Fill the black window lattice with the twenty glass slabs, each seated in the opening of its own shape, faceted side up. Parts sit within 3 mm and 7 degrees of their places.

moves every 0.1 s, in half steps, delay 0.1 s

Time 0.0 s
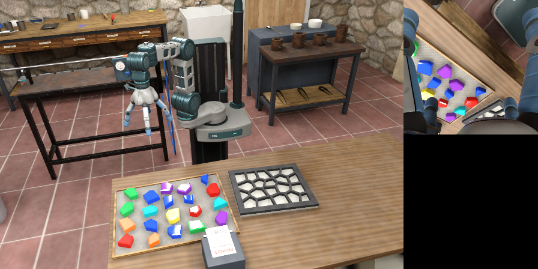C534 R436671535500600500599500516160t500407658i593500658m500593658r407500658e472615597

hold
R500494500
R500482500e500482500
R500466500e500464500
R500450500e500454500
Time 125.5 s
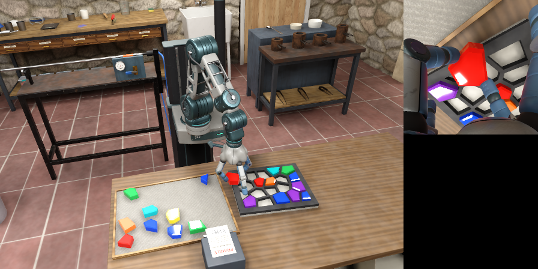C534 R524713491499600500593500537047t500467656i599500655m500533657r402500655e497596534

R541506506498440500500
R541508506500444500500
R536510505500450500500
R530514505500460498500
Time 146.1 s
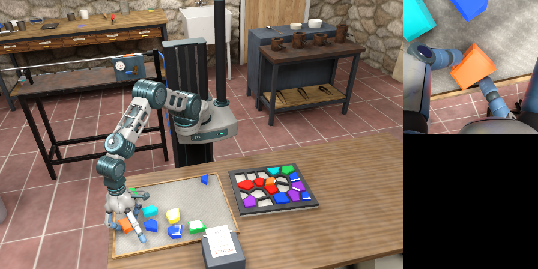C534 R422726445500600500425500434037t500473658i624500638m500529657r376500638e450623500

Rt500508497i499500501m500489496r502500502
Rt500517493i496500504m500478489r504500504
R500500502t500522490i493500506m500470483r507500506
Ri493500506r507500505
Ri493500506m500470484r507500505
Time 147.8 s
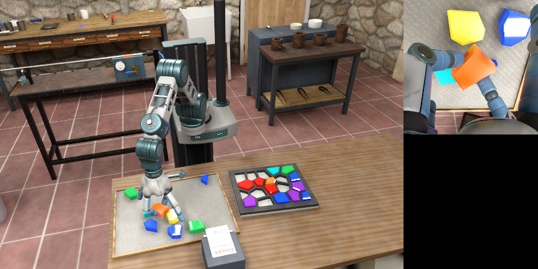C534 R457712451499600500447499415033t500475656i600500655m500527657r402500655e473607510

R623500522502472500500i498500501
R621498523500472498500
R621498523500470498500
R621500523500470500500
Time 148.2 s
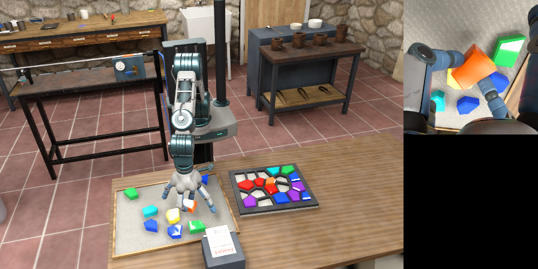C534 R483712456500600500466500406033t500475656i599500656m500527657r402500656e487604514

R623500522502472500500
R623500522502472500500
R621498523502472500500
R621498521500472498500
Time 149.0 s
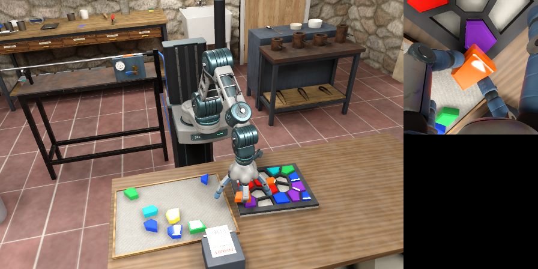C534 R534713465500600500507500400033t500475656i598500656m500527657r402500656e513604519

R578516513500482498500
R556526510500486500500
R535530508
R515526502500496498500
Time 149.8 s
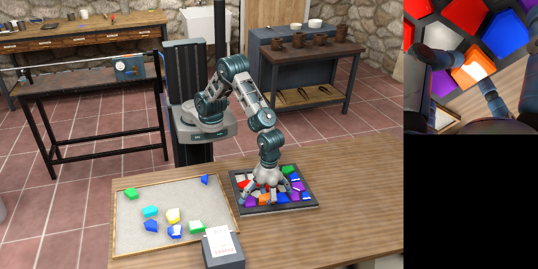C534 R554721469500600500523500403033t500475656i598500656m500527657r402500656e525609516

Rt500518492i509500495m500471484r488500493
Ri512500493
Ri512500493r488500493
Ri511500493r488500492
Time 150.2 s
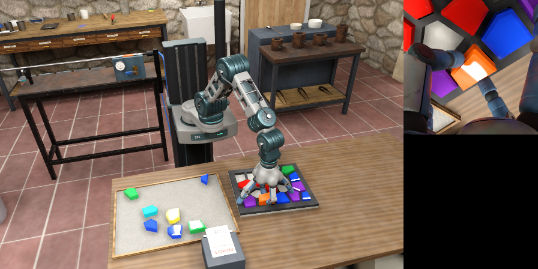C534 R554720469500600500523500403033t500475656i606500651m500527657r393500650e525609516

Ri510500493r489500492
Ri509500493r489500491
Ri507500494r490500492
Ri507500494r492500493
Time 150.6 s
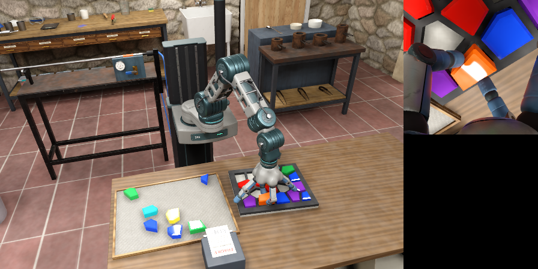C534 R554720469500600500523500403033t500475656i616500645m500527657r382500643e525609516

hold
hold
R498500500
R499502502
R499504502
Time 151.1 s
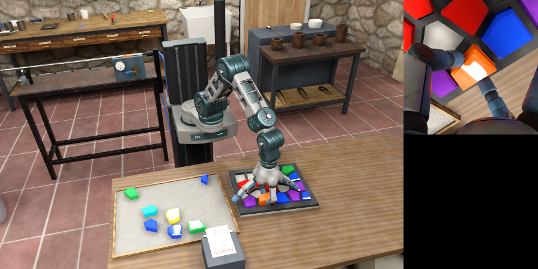C534 R554720469500600500523500403033t500475656i623500639m500527657r374500636e525609516

R500506500
R500506500
R500506500
R500508500
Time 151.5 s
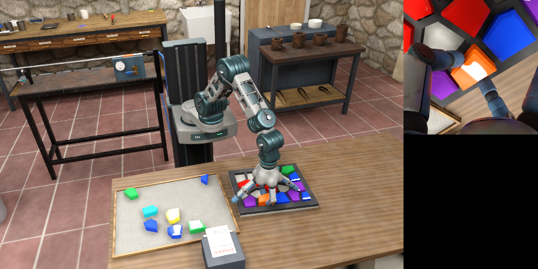C534 R553722469500600500523500403033t500475656i623500639m500527657r374500636e525610516

R500510500
hold
R500502500
hold
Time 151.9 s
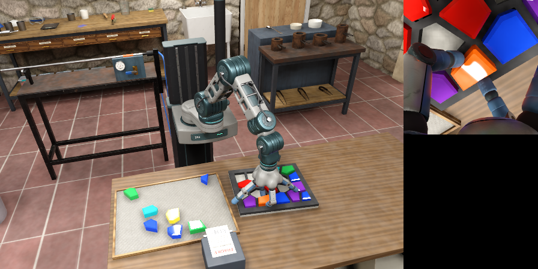C534 R553724469500600500523500403033t500475656i623500639m500527657r374500636e525610515

hold
Rt500509496i502500498m500485493
Rt500501500i501500500m500501500
R498500500t500498500m500502500
Rt500496500i499500501m500503500
hold
R500500500
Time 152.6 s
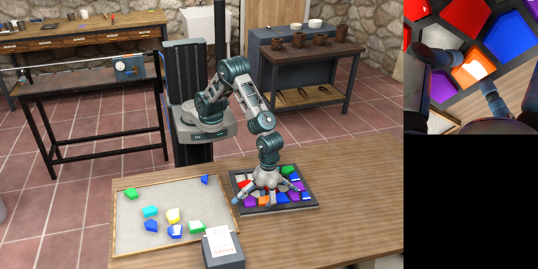C534 R553724469500600500523500403038t500473657i624500638m500530657r374500636e525610515

Rt500498500r501500501
hold
R500494500t500498500
R500484500i501500499m500501500
R500474500t500499501r501500501
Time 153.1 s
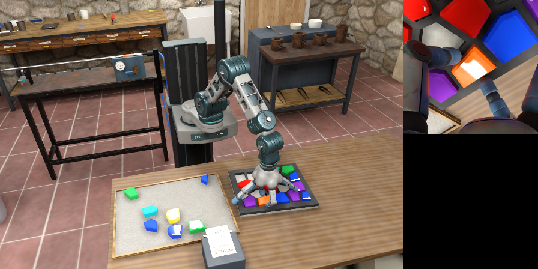C534 R553723469500600500523500403043t500469657i623500639m500531657r375500636e525610515

R500468500t500499501
R500472500r501500501
R500486500
hold
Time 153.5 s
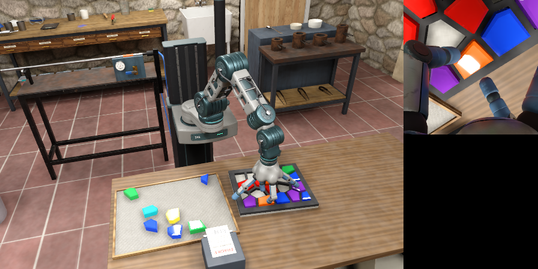C534 R553717469501600500523500403045t500468658i624500638m500532657r376500637e524608518

hold
hold
R496484499500498502500t500494500m500507501
R491468496500496502500t500488500m500512501
R473452490500488500500
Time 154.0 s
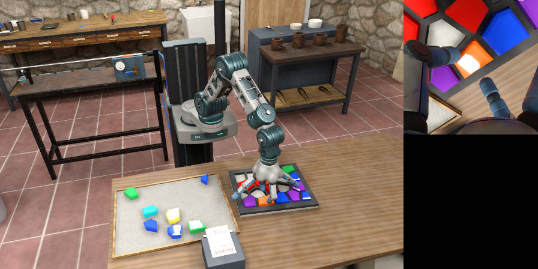C534 R553716469500600500524500403047t500467658i624500638m500533657r376500638e523607518

R452448481500480500500m500507500
R422454470500468500500t500498500
R404464463500458500500
R391480460500452500500
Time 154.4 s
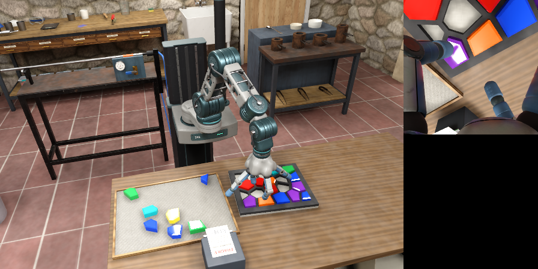C534 R544706465500600500537500407068t500456658i624500638m500543658r376500638e516604520

R386492457500452500500
R386498457500452502500
R386500457500450502500
R386500457500450500500
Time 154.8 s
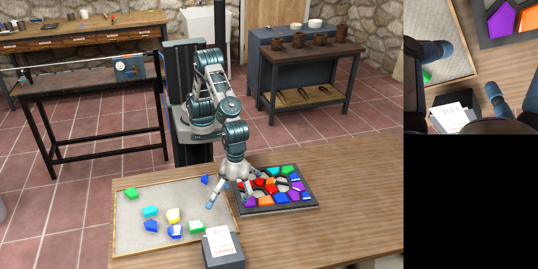C534 R520703456500600500567500426069t500456658i624500638m500544658r376500638e502603517

R386500457500450500500
R386500457500450500500
R388502456498452500500
R390510458498452500500
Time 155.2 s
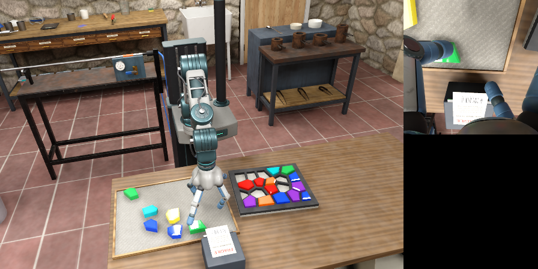C534 R496703447500600501590500456069t500456658i624500638m500544658r376500638e488605511

R395522459499454502500
R411538467500462502500
R430548475500470500500
R454552483498480500500
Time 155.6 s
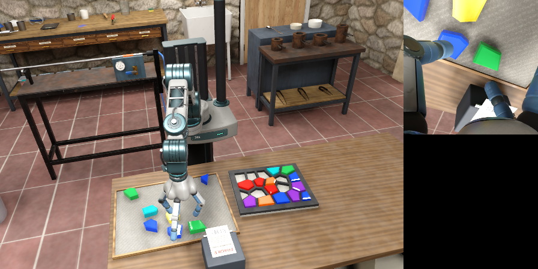C534 R476707440500600500599500484069t500456658i624500638m500544658r376500638e476611504

R472548488498488500500
R488538495
R495526497
hold
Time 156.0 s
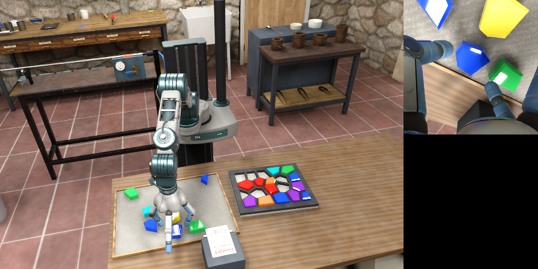C534 R467718436500600501600500497069t500456658i624500638m500544658r376500638e472617498

R500504500
hold
hold
hold
R500514500t500505500m500495500
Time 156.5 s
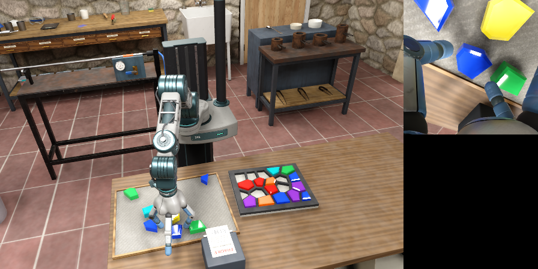C534 R467719436500600500600500497069t500456658i624500638m500544658r376500638e472618498

R500528500
R500530500t500505500m500495500
R500522500t500505500m500495500
R500512502t500505500m500495500
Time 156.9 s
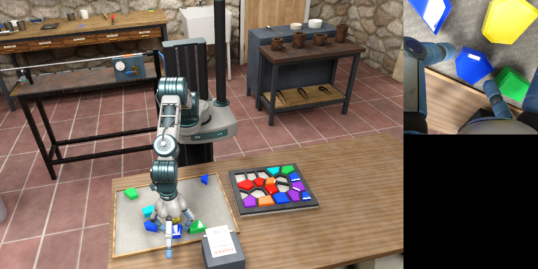C534 R467724436500600500600500497060t500461658i624500638m500539658r376500638e472619496

Rt500505500m500495500
Rt500505500m500495500
Rt500505500m500495500
Rt500504498m500494498r501500501
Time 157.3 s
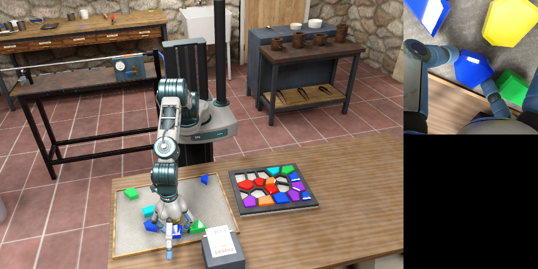C534 R467725436500600500600500497049t500467658i624500638m500534658r376500638e472620496

Rt500511495i495500504m500482493r503500503
Rt500519491i493500506m500471486r505500505
Rt500520491m500468484r507500506
Ri493500505m500468484r507500505
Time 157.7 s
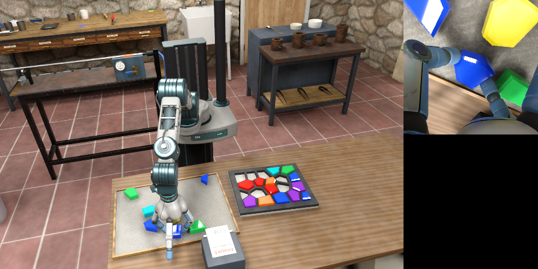C534 R467726436500600500600500497045t500469656i619500642m500533657r379500641e472620496

R500492500i493500505r507500505
R500480500t500519492i493500505r507500505
R505460503500498500500i493500505r507500505
R512440507500494500500i493500505r507500505
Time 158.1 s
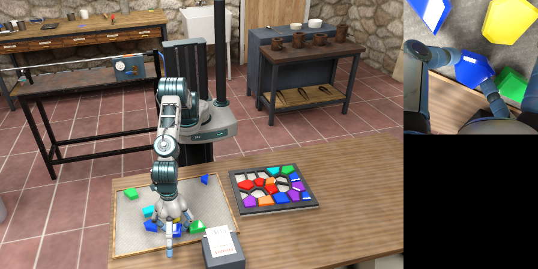C534 R467723436500600500600500497045t500469656i612500648m500533657r387500647e472619497

R535428516500486500500i493500504r507500505
R563424529500478500500i493500504r507500504
R589438543500470500500i492500504r507500504
R606462551500462500500i493500504
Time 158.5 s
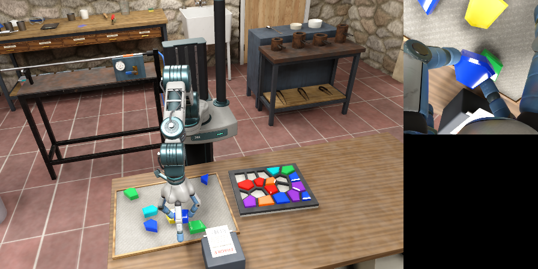C534 R477708441500600499600500509045t500469656i604500653m500533657r396500653e476611504

R615482555502458501500r505500502
R617494555502458501500
R618498557502458500500
R618500557501458498500m500468483r502500501
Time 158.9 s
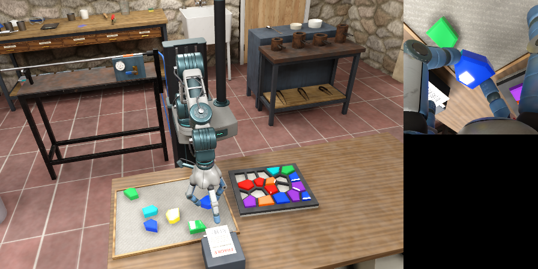C534 R501705452499600500593501538045t500469656i598500656m500533657r401500655e486604513

R618500557500458500500
R618500557500458500500
R618498557502460500500
R615498555502460500500
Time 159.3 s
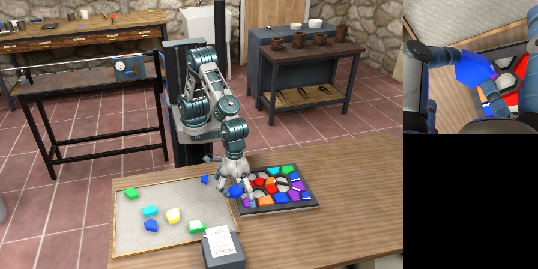C534 R525705464500600499577501564045t500469656i598500656m500533657r403500656e497602519

R617500555500458500500
R618500557500458498500
R616502557501458498500
R613508556502460500500
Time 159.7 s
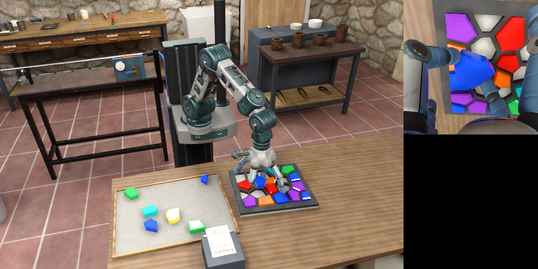C534 R550705476500600500554500584045t500469656i598500656m500533657r403500656e509602523

R606522549500462500500
R591538543500468500500
R566548533500476498500
R540552519500486498500
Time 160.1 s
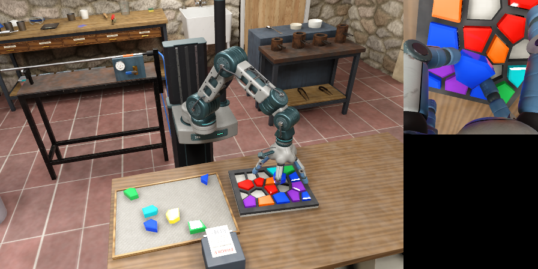C534 R571711486499600500531500595045t500469656i598500656m500533657r403500656e523606525

R517546510500494498500
R505536503
R500520502
R500508500500500500500
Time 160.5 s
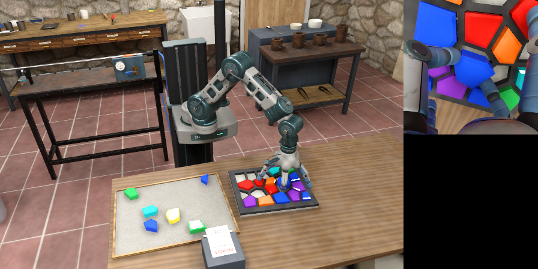C534 R575720488500600500526500597045t500469656i598500656m500533657r403500656e530610523

hold
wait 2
Rt500518494i509500495r489500494
Ri512500493r488500493
Ri512500493r488500493
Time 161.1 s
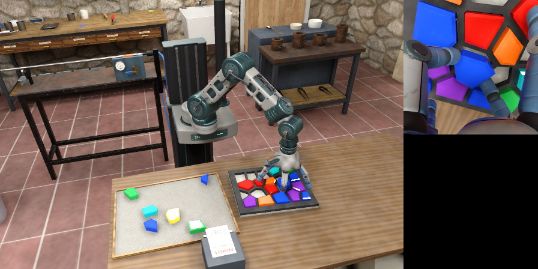C534 R575720488500600500526500597045t500469656i598500656m500533657r403500656e530610523

Ri512500492m500469484r488500492
Rt500519492i511500492r489500492
Ri510500492r489500492
Ri509500492r489500491
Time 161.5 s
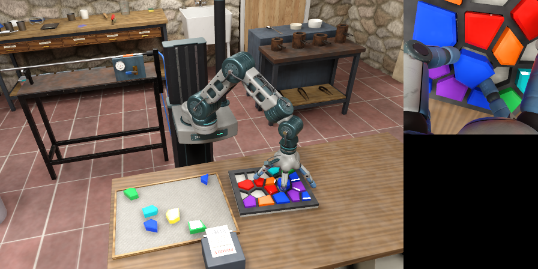C534 R575720488500600500526500597045t500468658i614500646m500531657r386500646e530610523

Ri509500492r491500492
hold
hold
hold
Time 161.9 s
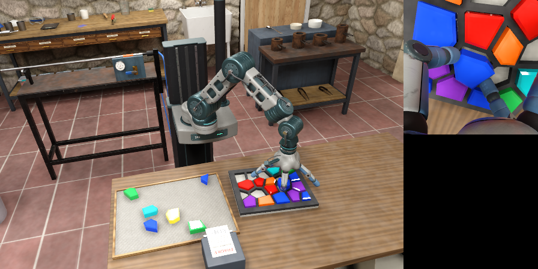C534 R575720488500600500526500597045t500468657i624500637m500532657r375500637e530610523

R498500500500502500500
R498504500500504500500
R500506500
R500508500
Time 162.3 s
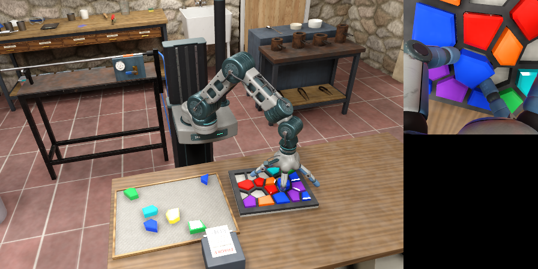C534 R574721488500600500528500596045t500468657i625500637m500532657r375500636e530610523

R500506500
R500504500
hold
hold
Rt500510497m500484494
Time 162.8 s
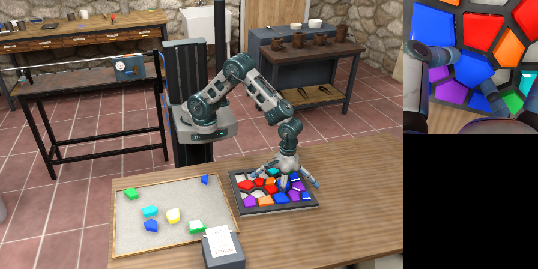C534 R575722488500600500528500596045t500468657i625500637m500532657r375500636e531611522

Rt500499500m500500501r501500500
Rt500498500m500502500r501500500
Rt500496500m500503500r499500499
Rm500502499
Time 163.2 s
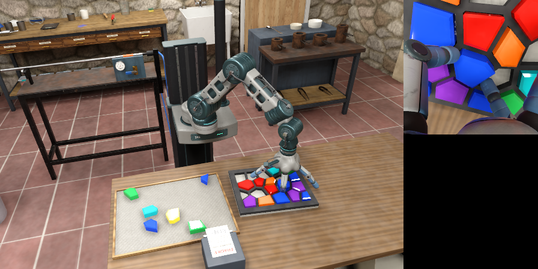C534 R575722488500600500528500596049t500467657i625500637m500535658r379500639e531611522

Rm500501499r496500497
Rt500496500
hold
R498496500t500496501
R498486500t500496501
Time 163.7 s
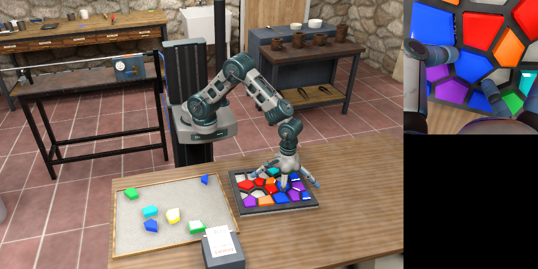C534 R575722488500600500528500596051t500465656i625500637m500535656r375500636e531611522

R500476500t500496501
R500468500t500498500i500500501
R500472500t500501500m500501501r501500501
R500484500t500501500i499500501m500502501
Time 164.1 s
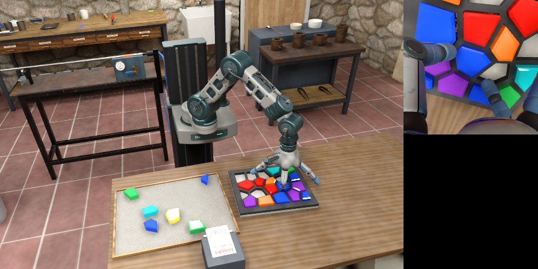C534 R574717488500600500528500596056t500461657i626500636m500536656r375500636e529609524

Ri499500501
Ri499500501r501500501
hold
R498498500m500499500
R489488499500506500500t500504499i498500502m500494499r501500502
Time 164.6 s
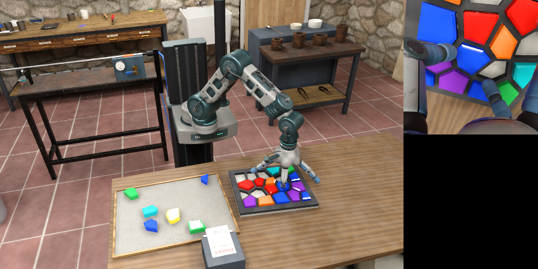C534 R574716488500600500528500596056t500462657i624500638m500537657r376500637e528608524

R474476494500514500500t500501500i499500500m500499500r500500501
R448472489500528500500t500504499i499500501m500495499r501500502
R421476483500542500500t500499501i501500499m500502501r500500499
R396484479500554500500
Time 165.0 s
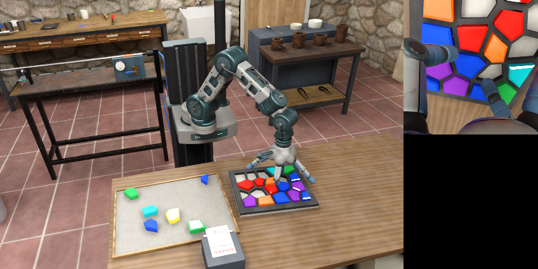C534 R567711487500600500542500591050t500465657i623500639m500534657r376500639e524605525

R381490477500562500500
R374496474500564500500m500502500
R374500474500566502500
R376500474502566501500
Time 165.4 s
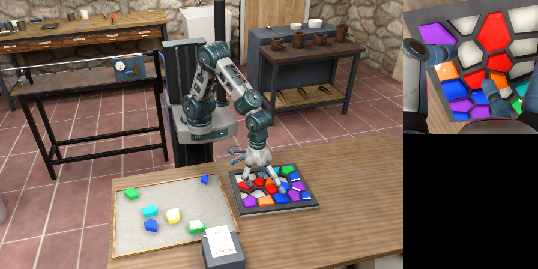C534 R542710482501600499577500564054t500463658i624500638m500536658r376500638e508600527

R376500474502566500500
R374500474500564500500
R374500476500566502500
R374500476500566502500
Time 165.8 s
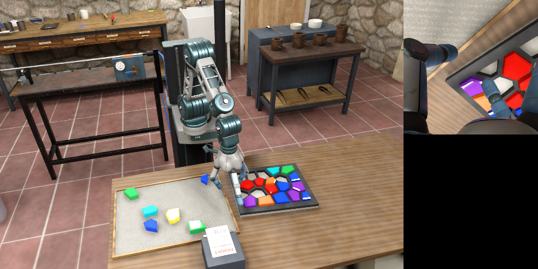C534 R515710476501600500598500521054t500463658i624500638m500536658r376500638e494598527

R374500474500566502500
R374500474500566500500
R374500476500566500500
R374500476500564500500
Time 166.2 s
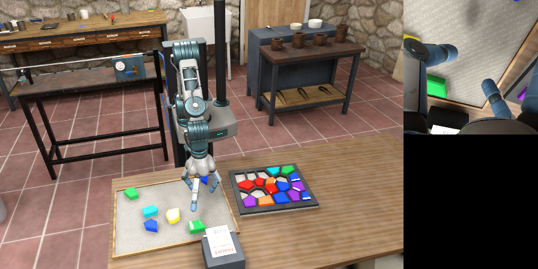C534 R489710471500600500596500472054t500463658i624500638m500536658r376500638e483598526

R374498474500564502500
R376500474500566502500
R378504475500564500500
R387514479500558500500
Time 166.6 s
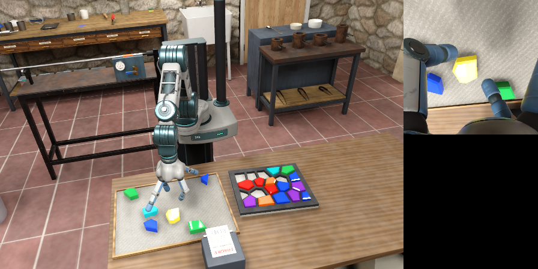C534 R463710466500600500572500431054t500463658i624500638m500536658r376500638e472600522

R400522480498552500500
R426532484499540502500
R446536489499528502500
R469534493498516500500
